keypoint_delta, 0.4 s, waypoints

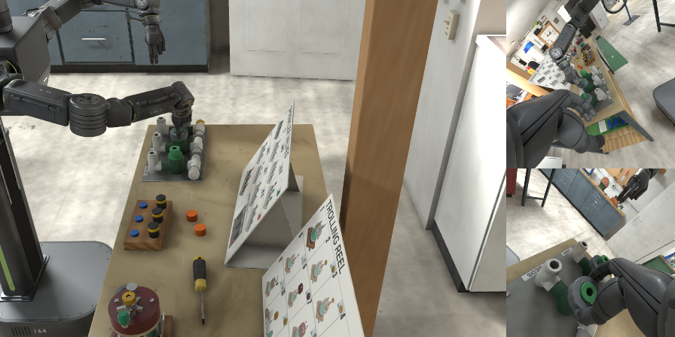R -237 912 1543, 0 100 0, -12 0 99, 52, tips 13 9 105, 19 74 106, 5 73 105, -9 36 47, -18 35 42. L -357 793 1859, 1 100 0, -29 0 96, 31, tips 13 -17 105, 20 -61 105, 6 -61 105, -9 -34 55, -18 -32 50. Base. Camera 995, 0 56 83, 100 -1 0

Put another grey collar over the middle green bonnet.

R499510499497500515501500486t501520498i499489500m500490499r500500500l500500500 L500500500500500500500500500t500500500i500501500m500500500r500500499l500500500 B500500500
